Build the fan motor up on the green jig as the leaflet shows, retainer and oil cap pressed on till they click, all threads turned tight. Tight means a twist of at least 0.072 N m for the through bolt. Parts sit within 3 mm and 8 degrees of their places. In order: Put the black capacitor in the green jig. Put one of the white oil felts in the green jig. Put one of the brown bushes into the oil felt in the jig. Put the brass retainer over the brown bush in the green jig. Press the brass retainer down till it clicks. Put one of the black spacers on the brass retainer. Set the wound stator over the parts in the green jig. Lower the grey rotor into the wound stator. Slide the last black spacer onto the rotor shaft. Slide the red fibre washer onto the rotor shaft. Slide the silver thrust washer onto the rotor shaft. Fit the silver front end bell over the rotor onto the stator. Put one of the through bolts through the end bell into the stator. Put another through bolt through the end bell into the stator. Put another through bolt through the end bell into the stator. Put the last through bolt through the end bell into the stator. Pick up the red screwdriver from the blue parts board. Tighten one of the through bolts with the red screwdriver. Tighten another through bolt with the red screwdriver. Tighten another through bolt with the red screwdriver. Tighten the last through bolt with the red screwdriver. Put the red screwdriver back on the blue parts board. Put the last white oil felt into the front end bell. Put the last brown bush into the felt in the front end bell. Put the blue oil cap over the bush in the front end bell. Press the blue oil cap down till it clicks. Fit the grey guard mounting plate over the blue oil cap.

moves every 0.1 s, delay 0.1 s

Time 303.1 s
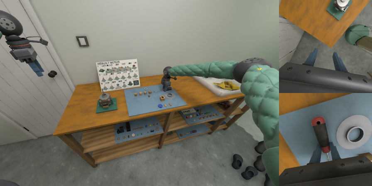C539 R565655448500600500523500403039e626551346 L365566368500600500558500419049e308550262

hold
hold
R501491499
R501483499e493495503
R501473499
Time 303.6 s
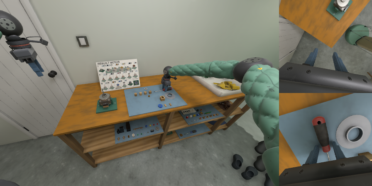C539 R565653448500600500523500403044e626551346 L365566368500600500558500419049e308550262

R496469499500497500500
R479469502500485500500
R460478504500472500497
R447487506500464500500
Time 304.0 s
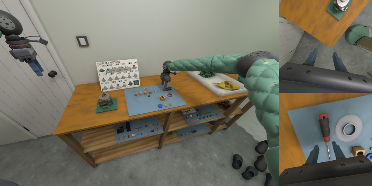C539 R559641449500600500536500407044e625544346 L365565368500600500558500419049e307550262

R442492507500460500500e454511523
R441495507500459500500e451511522
R443494507500460500500e450511520
R446496506500462500500
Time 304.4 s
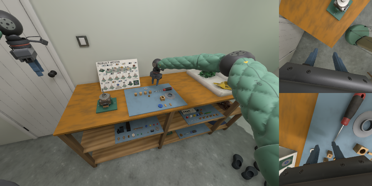C539 R536639452500600500580500440041e611546353 L366566368500600500558500419049e308550262

R449499505500465501500
R465505503500475501500
R481507501501486500500
R494505500501495500500
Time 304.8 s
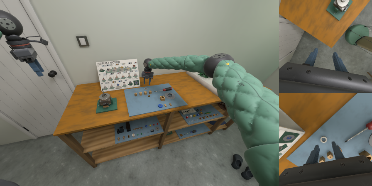C539 R519640454500600500598500479041e597550358 L366566368500600500558500419049e309550262

hold
R502499499
hold
hold
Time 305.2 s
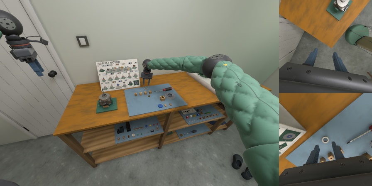C539 R518641454500600500598500481041e595551358 L366565368500600500558500419049e308550262

hold
R501505499
R501513499
R500523499
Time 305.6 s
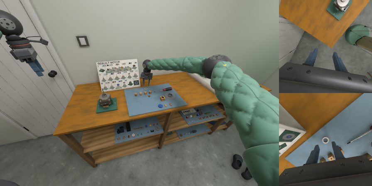C539 R518643455500600500598500481041e595552359 L366566368500600500558500419049e308550262

R500527499
R501524499
R501516498
hold
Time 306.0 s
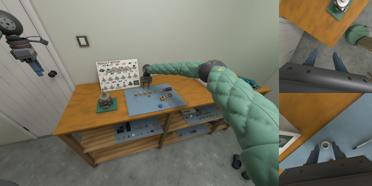C539 R518653455500600500598500481041e594558359 L366566368500600500558500419049e308550262

R501501498
R501498499
hold
hold
hold
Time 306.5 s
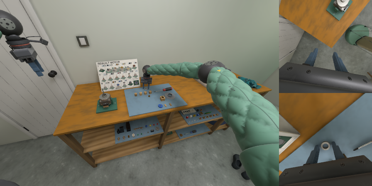C539 R517654455500600500598500481041e594559359 L366566368500600500558500419049e308550262

R501499499500500500480
hold
hold
hold
hold
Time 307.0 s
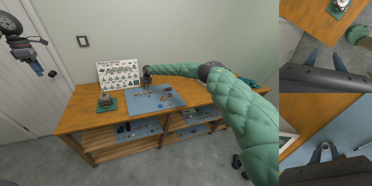C539 R517655455500600500598500481029e593559359 L366566368500600500558500419049e308550262

hold
R500493498
R499485498500500500490
R493474493e490489502
R481463485499500500500
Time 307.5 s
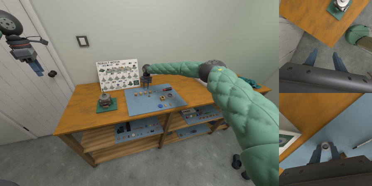C539 R517651454500600500598500481029e594558359 L366566368500600500558500419049e308550262

R469457477
R460460472498499501500
R456464469497500501500
R454465468497500501500
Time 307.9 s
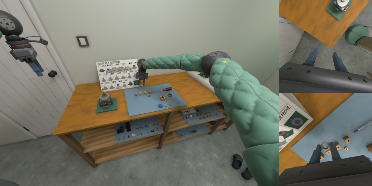C539 R503636445499600499598500482029e592548359 L366565368500600500558500419049e308550262

R455466469498500500500e471485504
R456466469498500500500e472484502
R456466468497500501500e470487503
R455465467
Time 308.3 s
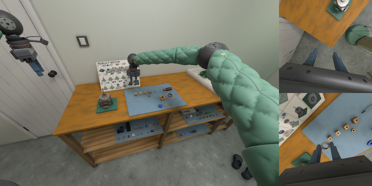C539 R485622433499600496598500481029e585539359 L366566368500600500558500419049e309550262

R454466467498500501500
R455466469498500500500
R455466469497500501500
R454465468497500501500e461488500
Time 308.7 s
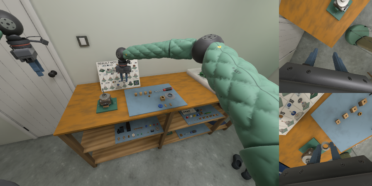C539 R466609420499600492598500481029e576532359 L366566368500600500558500419049e309550262

R455466468
R454465467498500500500
R456467468498500501500
R454470468498500501500
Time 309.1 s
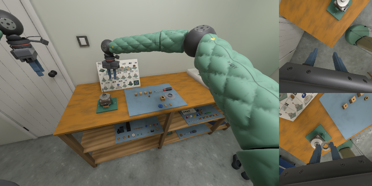C539 R447595407498599489598500481029e564524358 L366566368500600500558500419049e309550263

R458487470498500501500
R465512475e462513501
R479535484499500500500e471524504
R492543492e482527505
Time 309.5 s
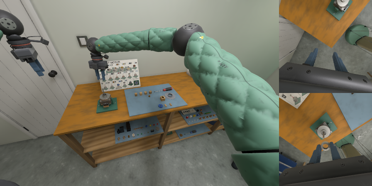C539 R430594397498599487598500481029e551522358 L367565368500600500558500419049e309550263

R499543497e488530506
R502537499500500501500e490526505
R502532498
R501531498
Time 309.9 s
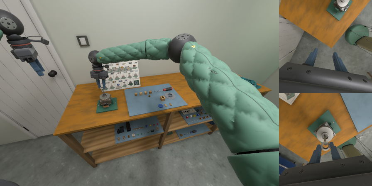C539 R429612395497599486598500481029e548531359 L367565368500600500558500419049e309550263

R501528499
R501524499
R501515499
hold
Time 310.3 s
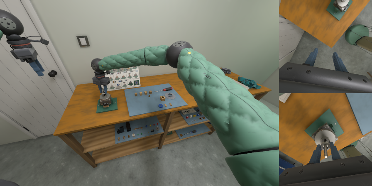C539 R429623396497599486598500481029e548538360 L367566368500600500558500419049e309550263

hold
hold
hold
R501500499
R501502499
